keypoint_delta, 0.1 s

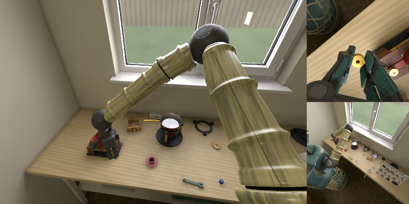R -212 633 423, 1 100 -1, -49 1 87, 22. Base. Camera 786, 0 59 81, 100 0 0

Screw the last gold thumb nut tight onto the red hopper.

R453481518503501512494500493 B500500500
